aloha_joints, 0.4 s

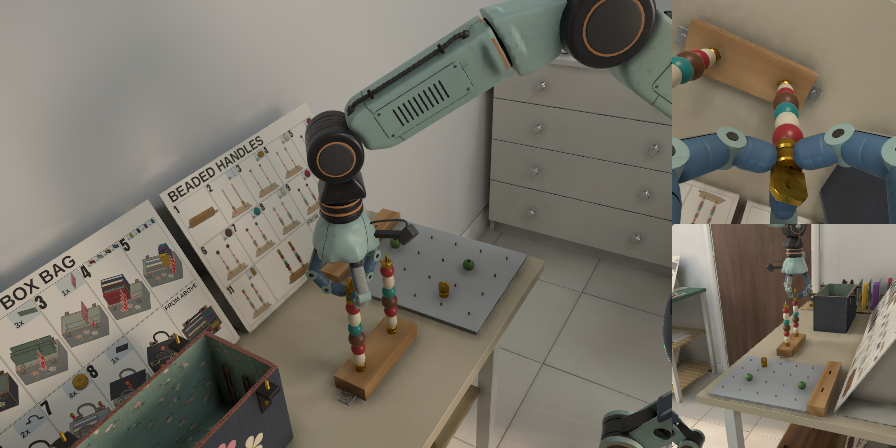R joints -24 36 74 -4 63 -44, 530 240 986, 0 0 -100, 35 94 0, 14, tips 0 -14 132, 14 7 132, -13 7 132. Torso joints 271. Base. Camera 232 906 1610, 35 -75 -56, -93 -36 -10
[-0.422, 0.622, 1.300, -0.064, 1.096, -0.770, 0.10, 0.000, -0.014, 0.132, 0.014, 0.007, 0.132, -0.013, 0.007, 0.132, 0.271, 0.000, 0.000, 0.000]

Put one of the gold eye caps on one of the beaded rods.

[-0.422, 0.622, 1.300, -0.064, 1.096, -0.770, 0.11, 0.000, -0.016, 0.132, 0.016, 0.008, 0.132, -0.015, 0.008, 0.132, 0.270, 0.000, 0.000, 0.000]
